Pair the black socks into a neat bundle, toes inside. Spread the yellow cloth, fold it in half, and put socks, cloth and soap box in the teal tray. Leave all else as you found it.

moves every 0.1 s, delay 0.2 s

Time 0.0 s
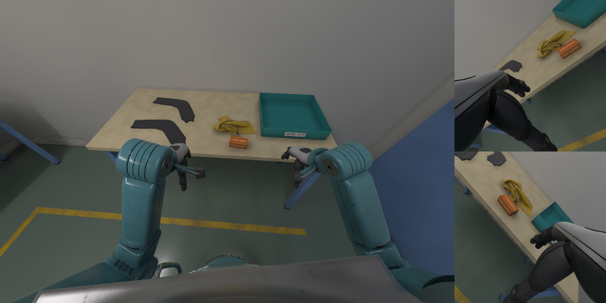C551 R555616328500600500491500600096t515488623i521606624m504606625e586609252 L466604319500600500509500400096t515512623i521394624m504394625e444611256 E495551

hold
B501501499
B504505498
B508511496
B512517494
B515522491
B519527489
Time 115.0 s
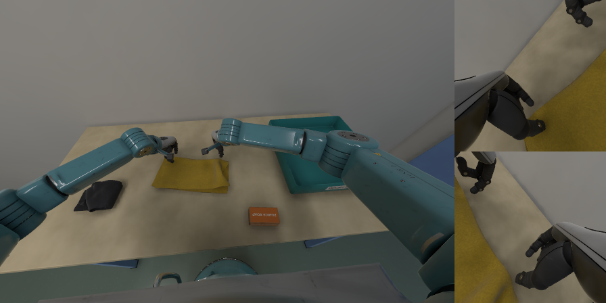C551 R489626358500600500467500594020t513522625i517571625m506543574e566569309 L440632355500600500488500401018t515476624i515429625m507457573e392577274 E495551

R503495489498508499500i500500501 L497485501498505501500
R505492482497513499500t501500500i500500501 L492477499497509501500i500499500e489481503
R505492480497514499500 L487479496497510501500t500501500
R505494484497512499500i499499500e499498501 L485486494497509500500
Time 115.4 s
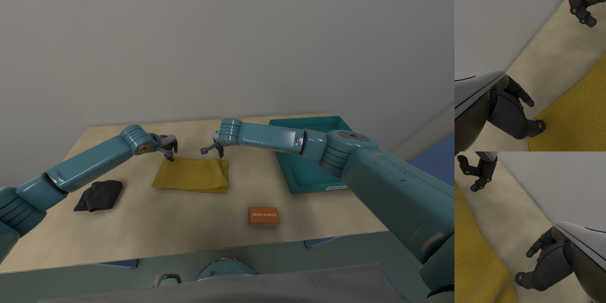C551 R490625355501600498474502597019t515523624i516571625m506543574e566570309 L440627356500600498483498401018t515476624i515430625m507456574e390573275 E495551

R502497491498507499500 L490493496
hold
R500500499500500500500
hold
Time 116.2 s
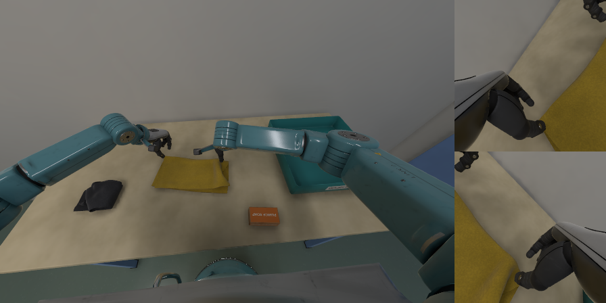C551 R492622349501600495488505599019t515523624i515570625m506543574e566569309 L435622354499600495474495404019t515477624i515429625m507456574e386569274 E495551

R504522502500502500500t500501500 L504522505
R503521502500502500500 L503521503500499500500
R501516501 L501517502
R500512499t500503500i500496500 L501512500500500500500t500496500i500504500
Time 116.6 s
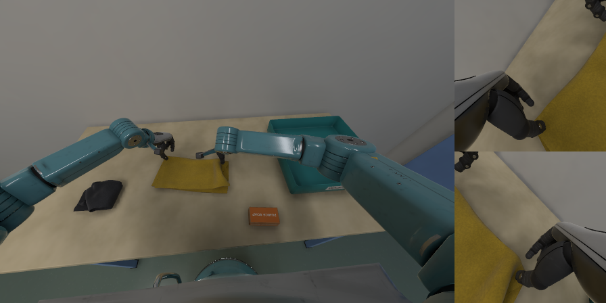C551 R493630350501600495491505599016t515525624i515569625m507544574e565573307 L436630356498600495474495404019t515477624i515429625m506456574e390573275 E495551

Rt500505500i500495500 L500506499t500495500i500505500
R501504498i500495500 L499503498i500505500
R501504498i500495500 L499503498t501495500i500505500
R501504498t501505500i501495500 L499504498t501495500i500505500
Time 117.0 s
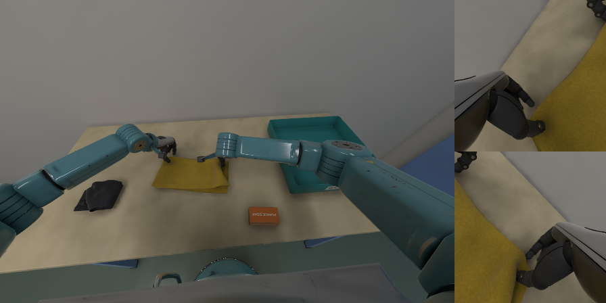C551 R493633350501600495491505600013t514527624i515566626m507544574e565575307 L437634356498600495474495404016t514475624i515433625m507456574e390574276 E495551

R501504498500500500500i501494500 L499503497i501505500
R501504498t501504500i501494500 L499503497t501495500i501506500
R501504498t500505500i500494500 L499504498t501496500i501505500
R501504497i500494500 L499504497t501496500i501505500
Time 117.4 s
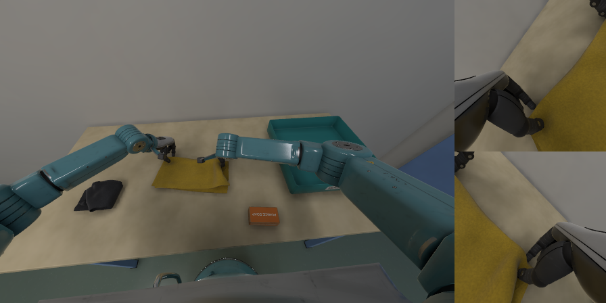C551 R493633349500600495491505599006t515531624i516560626m507544574e566575307 L436634355498600495474495404009t514471624i516438626m507456574e390574275 E495551

R501505497t501505500i501493499 L499504497t500495500i500505500
R501505497t500506500i501491499 L499504497t501495500i500505500
R501505497t501503499i501494498 L498504497t501495500i500506500
R501505497t502516495i504480493m500500498 L498504497t501495500i501506499
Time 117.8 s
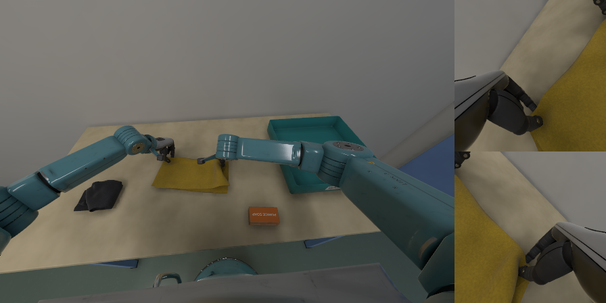C551 R493633349500600495491505600002t515534625i516557627m507544574e566575306 L436634354498600495474495404002t514467624i516444626m506456574e389574274 E495551

Rt503528487i506467484m500500497 Lt501494500i501506499
Rt504535482i507460477m500500497 Lt500496500i500502500
Ri504463478m500500497 Lt501488496i502513495m500500499
Rm500500497 Lt503474490i505527488m500500497
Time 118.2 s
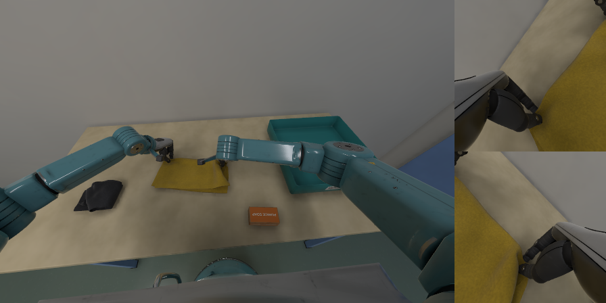C551 R493633348500600495491505600000t516538624i519554626m507544572e566575306 L436633353498600495474495404000t515465625i516446626m506456574e389574273 E495551

Rm500500497 Lt505463481i508538478
R502501499m500500497 L499501499i508538478m500500497
R502492497m500500497 L499492496t505463481m500500497
R501483495m500500497e504490505 L499482495m500500497
